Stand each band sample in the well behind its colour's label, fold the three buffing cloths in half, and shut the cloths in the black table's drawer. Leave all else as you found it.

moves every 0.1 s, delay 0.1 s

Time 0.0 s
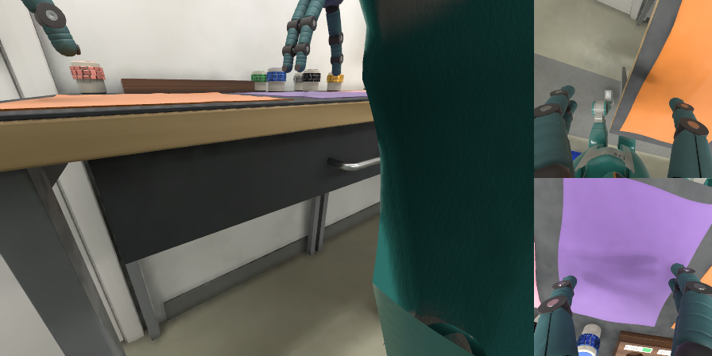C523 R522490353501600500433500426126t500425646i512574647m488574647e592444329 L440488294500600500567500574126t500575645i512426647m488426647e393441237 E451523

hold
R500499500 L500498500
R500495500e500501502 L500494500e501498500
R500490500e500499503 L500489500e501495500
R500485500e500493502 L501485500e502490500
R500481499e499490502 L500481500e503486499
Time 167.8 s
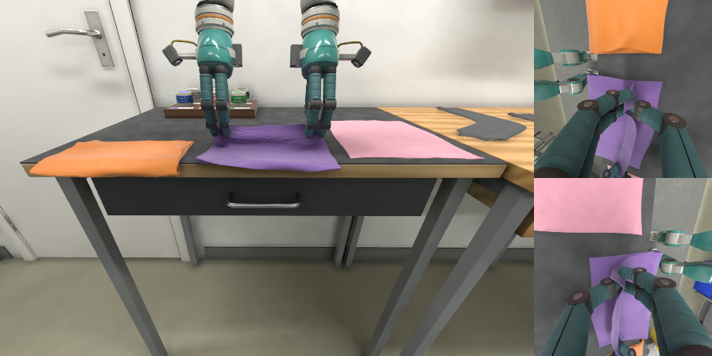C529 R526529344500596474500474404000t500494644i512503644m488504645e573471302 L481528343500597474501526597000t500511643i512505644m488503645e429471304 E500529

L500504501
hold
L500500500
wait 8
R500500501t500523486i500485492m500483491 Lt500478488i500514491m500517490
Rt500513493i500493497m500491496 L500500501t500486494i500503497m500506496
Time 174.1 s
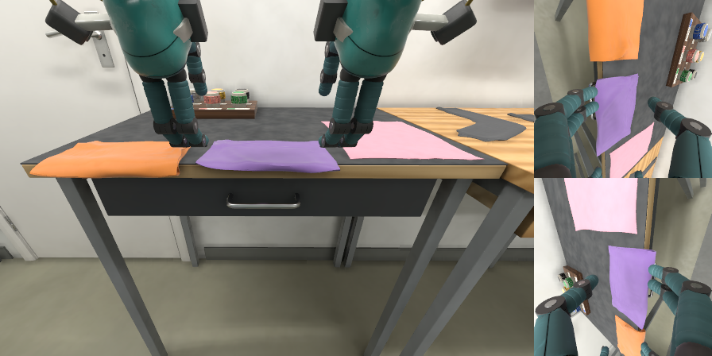C529 R523514326500577564501564423070t500456646i512543647m488543647e596462296 L475514325500577564500436577069t500544646i512457647m488458647e401463296 E500529

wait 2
B500498500
B500494500
B500489500
B500484500
B500480500
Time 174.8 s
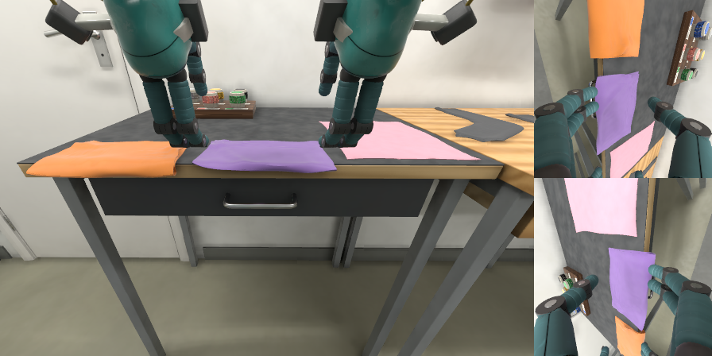C529 R525514326500577564501564423070t500456646i512543647m488543647e599462296 L477514325500577564500436577069t500544646i512457647m488458647e405463296 E500529

B501477500
B501474501
B500470501
B500468500
B500466500
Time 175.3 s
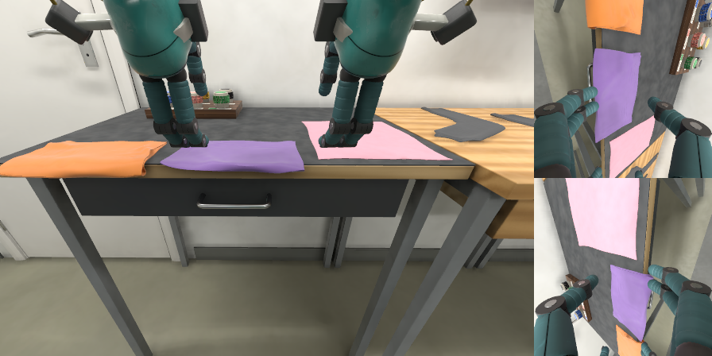C529 R522517324500577564501564423070t500456646i512543647m488543647e596465294 L474517323499577564499436577069t500544646i512457647m488458647e401466293 E500529

B501464500
B501463501
B501462501
B500462500
L500500500 B500463500
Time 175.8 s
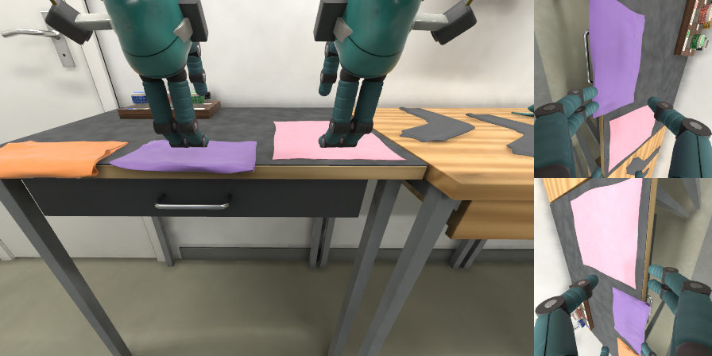C529 R523516325499577564502564423070t500456646i512543647m488543647e596464296 L475516323499577564499436577069t500544646i512457647m488458647e402465293 E500529

B500465500
B501467501
B501469501
B500471500
B500474500
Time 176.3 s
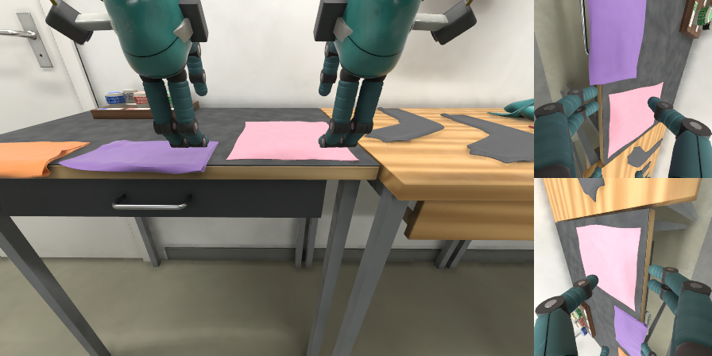C529 R528512328499577564501564423070t500456646i512543647m488543647e602460298 L480511327499577564499436577069t500544646i512457647m488458647e407460297 E500529

B500478500
B500482500
B500487500
B501491500
B500495500
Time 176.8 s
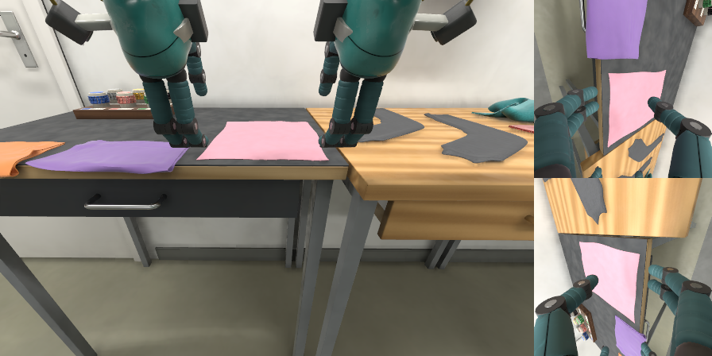C528 R525514326499577564501564423070t500456646i512543647m488543647e598462296 L477513324499577564499436577069t500544646i512457647m488458647e403462294 E500529

hold
hold
hold
hold
hold
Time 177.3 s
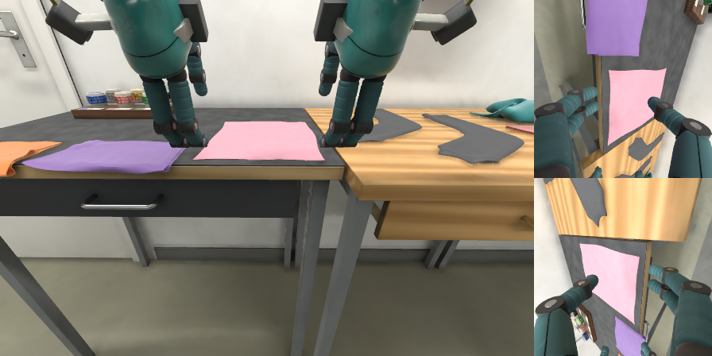C528 R525514326499577564501564423070t500456646i512543647m488543647e598462296 L476513325499577564499436577069t500544646i512457647m488458647e403462295 E500529

hold
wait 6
R499502501t500502500i500498500m500498500 L500502501t500497500i500502500m500502500
R498505501t500512498i500491499m500491499 L499505502t500489499i500508499m500508499
R497510502t500504500i500497500m500497500 L498510503t500496500i500503500m500503500
R496515503t500515498i500488499m500488499 L497515504t500487498i500511499m500511499
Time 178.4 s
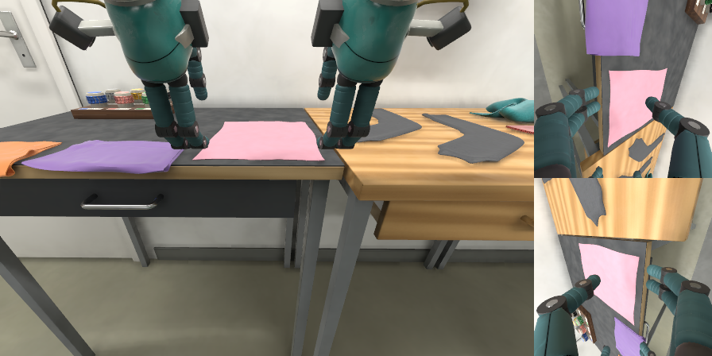C528 R524515326499577564501564423059t500462645i512539647m488539646e597462296 L476515325499577564499436577059t500538645i512461646m488462646e403463294 E500529

R495518505t500495500i500502500m500502500 L497518505t500504500i500498500m500498500
R496521505 L497520506m500497500
R496522505t500491501 L498522506
R497522505500501501500 L499522506
R498522505e497511500 L499522506e499510499
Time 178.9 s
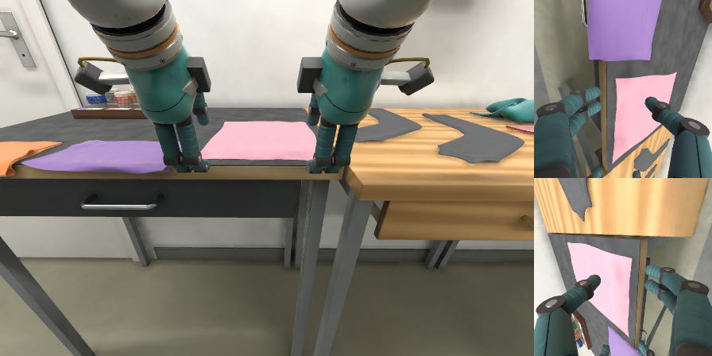C528 R522526329500577564501564423063t500459645i512539647m488539646e595470297 L475525328499577564499436577062t500540645i512461646m488461646e402469293 E500529

R499521505 L499521505e500509499
R499519505 L500519505e500510499
R500517504 L501517504e500510499
R500512503 L500512502e500505500
R500507501 L500507501e499503500
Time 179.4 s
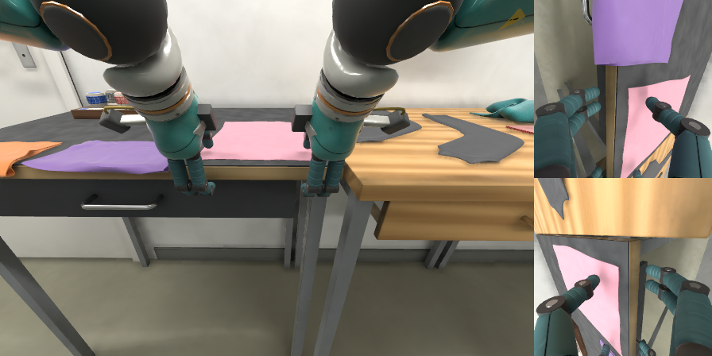C528 R522537331500577564501564423064t500459646i512539646m488539646e594476297 L475536331499577564499436577063t500541645i512460646m488461646e402475293 E500529

R500503501
hold
R500500500
hold
L500501500
R500504500 L500503500
R500507500 L500506500
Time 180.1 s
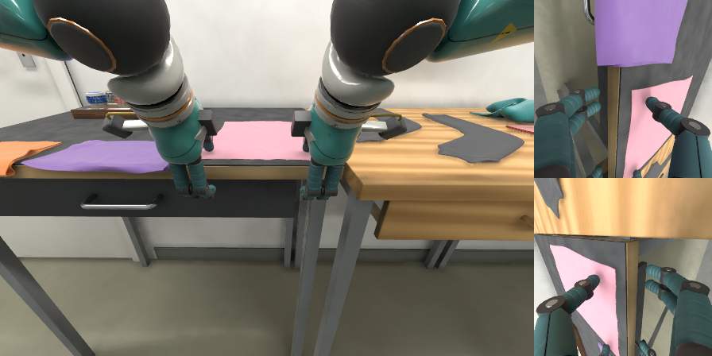C528 R522538332499577564501564423064t500459646i512539646m488539646e594477297 L475537331499577564499436577063t500541645i512460646m488461646e402476293 E500529

R500508500 L500508500
R500508500t500501500 L500508500
Lt500499501
R500504501t500504500 L500504501t500497501
Rt500505500
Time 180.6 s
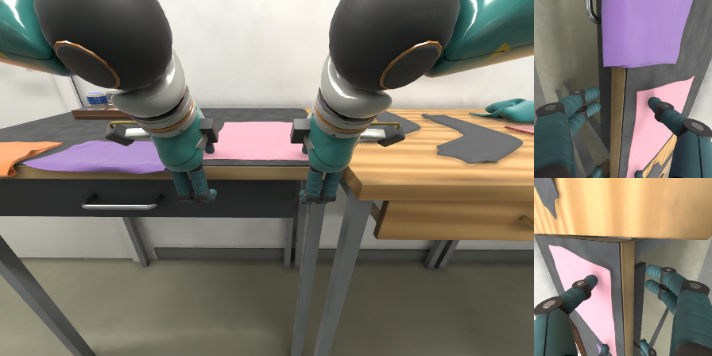C529 R520542330499576565500565424067t500456645i512539646m488539646e592481295 L474541329499576565499435576066t500544645i512460646m488461646e401480291 E500529

Rt500506500 Lt500495501
R500504499 L500504499
R500504497t500507500 L500504497t500495501
R500504495 L500504495t500494500
R500504493t500509500 L500504494t500492500
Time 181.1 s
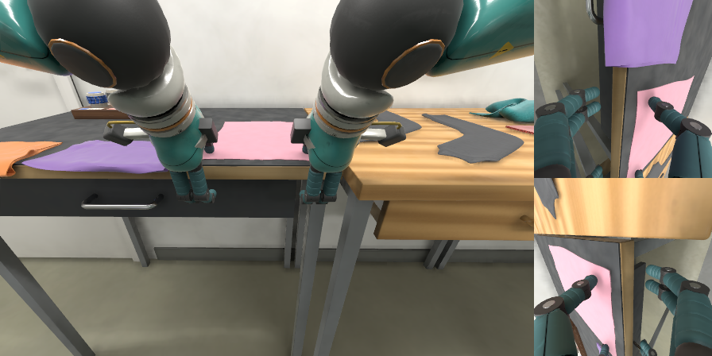C528 R522540331499576565500565424068t500455645i512539646m488539646e593479297 L475539330499576565499435576068t500545646i512460646m488461646e402478293 E500529

R500503493 L500503493
R501503492t500511500 L500503491t500489499
R501504491t500512500 L500504491t500488499
R501504492t500512500 L500504492t500487499
R501504492t500513500 L499504491t500487499
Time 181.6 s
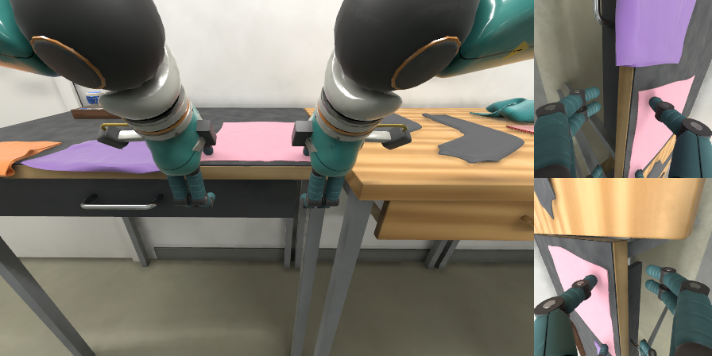C528 R522540328499576565500565424068t500455646i512539646m488539646e593479296 L475539328499576565499435576068t500546646i512460646m488461646e402478292 E500529

R501504491t500514499 L499504491t500486499
R500505491t500515499 L499505491499500500500t500486499
R500505491t500515499 L500505491t500485499
R501504491t500516499 L500504490
R501504491t500517498 L500504490t500484498
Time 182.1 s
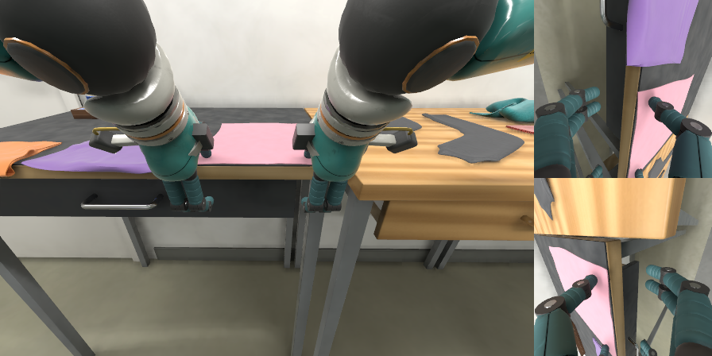C528 R521540326499576566500566424067t500455646i512539646m488539646e593480296 L475539325499575566499434575067t500545646i512460646m488461646e402480292 E500529

R501505491t500517498 L499505491t500484498
R501505490t500517498 L499505491t500484498
R501505490t500517498 L499504490t500484498
R501505491 L499504490t500484498
R500505492 Lt500484498
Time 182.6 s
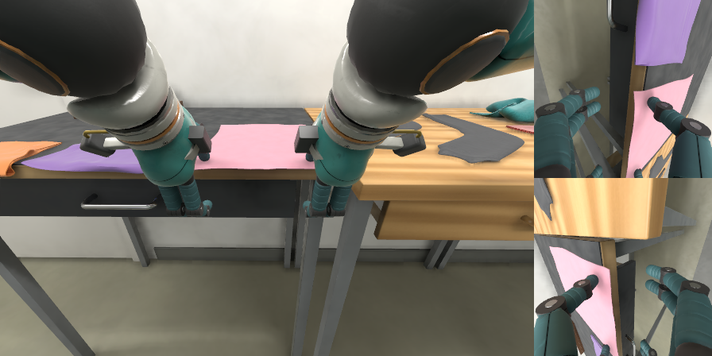C528 R522539323499575566500566425066t500457646i512539646m488539646e593481296 L475539322499575566499434575065t500543645i512460646m488461646e402480292 E500529

R500505494t500518497 L499505495t500484498
hold
hold
R501503497t500518497 L499503498
R501501499t500510499 L499501499t500491499
R500501499i500495500m500495500 L499501499i500505500m500505500
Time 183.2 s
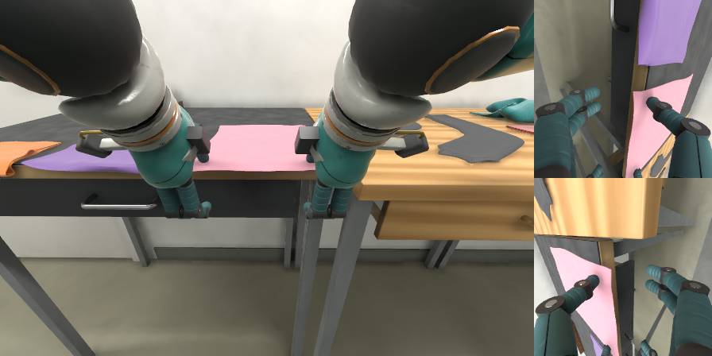C528 R522539322499576566500566424063t500459645i512539646m488539646e593481296 L475538321499575566499434575063t500541645i512460646m488461646e402480292 E500529

R500501499t500506500i500494500m500494500 L500501500t500494500i500506500m500506500
R500500500 L500500500t500493500i500506500m500506500
R500500501t500507500i500496500m500496500 L500500500t500491499i500506499m500506499
R500500501t500507500i500496500m500496500 L499500501t500490499i500506499m500506499
R500500501t500507499 L499499501t500489498i500506499m500506499
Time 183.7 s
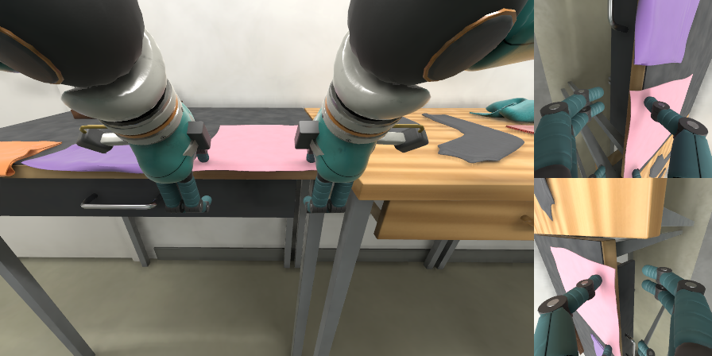C528 R522538323499576565501565424055t500462645i512534647m488534646e593480296 L475538322499576565499435576054t500538645i512466646m488467646e402480292 E500529

R500500501t500507499i500496499m500496499 L500499501t500498500i500500501m500500501
R500499501t500508499i500495499m500496499 Lt500490499i500506500m500507500
R500499501t500509499i500495499m500495499 L500499501t500501501i500501501m500502501
R501499501t500509499i500495500m500495500 Lt500495500i500503500m500504500
R501499501t500499500i500497501m500497501 L500499501t500485497i500510498m500510498
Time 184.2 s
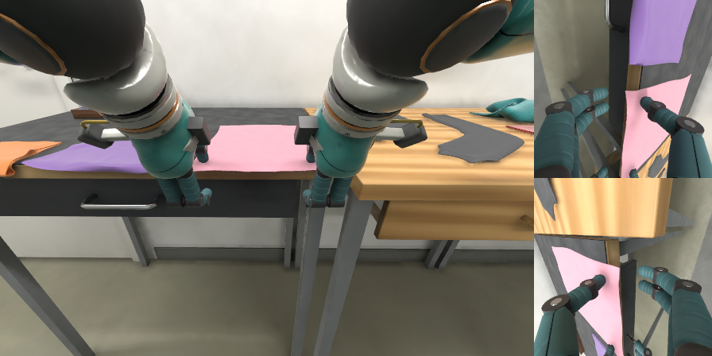C528 R522537323499576564501564424044t500468645i512528646m488528645e593479296 L475537322499576565499435576042t500532645i512473646m488474646e402479292 E500529

R500499501i500497501m500497501 L500498502t500493500i500504500m500505500
R500499502i500496501m500497501 Lt500499501i500503501
R500498502i500495500m500496500 L500500501t500497500i500501501m500501501
R500498502i500495500m500495500 L500499501t500486496i500509498m500509498
R500498502i500495500m500495500 L500499502t500495500i500505500m500504500
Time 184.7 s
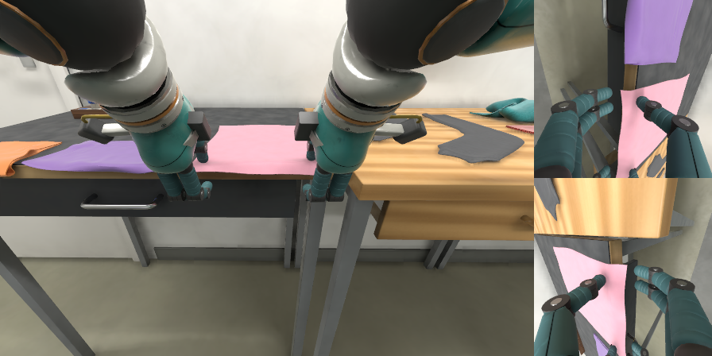C528 R522537324499577564501564423039t500467645i512523647m488523647e594479296 L475536323499576565499435576031t500527645i512477646m488479646e402478292 E500529

R500498502i500495500m500495500 L500499502t500496501i500504501m500503501
Ri500495500m500495500 Lt500504501i500502501m500502501
R500499502i500495500m500495500 L500499502i500504501
R500498502i500495500m500495500 Lt500493498i500505498m500505498
R500498502i500495500m500495500 L500498502t500482494i500511496m500510496
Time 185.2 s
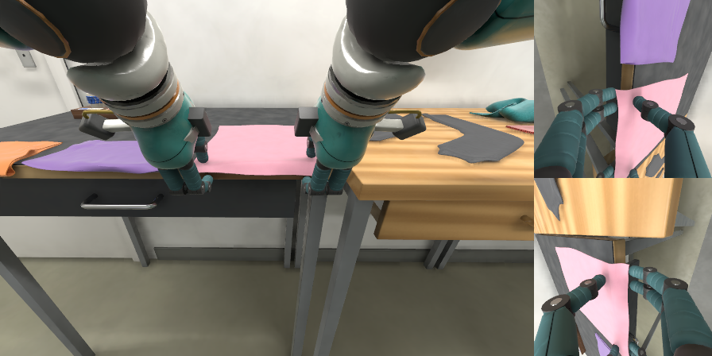C528 R522536325499577564501564423032t500467645i512516647m488516646e594478296 L475535324499577564499436577022t500524645i512484647m488485646e402477292 E500529

R500498501i500495500m500495500 L500498502t500496500i500505500m500504500
R500498502i500495500m500495500 L500498502t500499502i500502502m500501502
Ri500495500m500495500 Lt500501502i500500502m500500502
R499499501i500495500m500495500 Lt500498502i500504501m500503501
Ri500494500m500495500 Lt500496500i500505500m500505500
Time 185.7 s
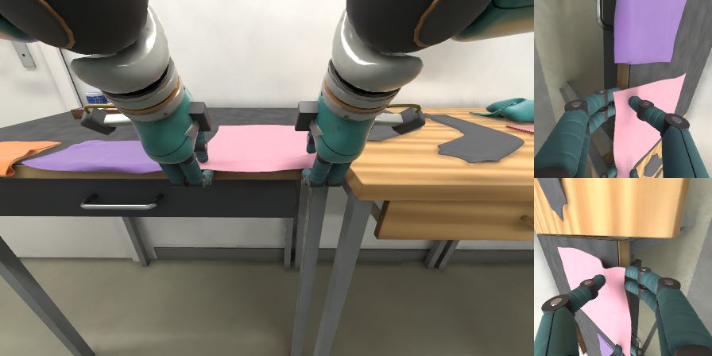C528 R522534326500577564501564423025t500467645i512509647m488510647e594477296 L475534325499577564499436577009t500516645i512490647m488490646e402477292 E500529

Ri500494500m500495500 Lt500496500i500505500
Ri500494500m500495500 L500500500t500494500i500506500m500505500
Rm500495500 Li500506500m500505500
Rt500506499i500495497m500496498 Lt500499499m500505500
Rt500507499i500495497m500497498 Lt500488495i500509496m500507497
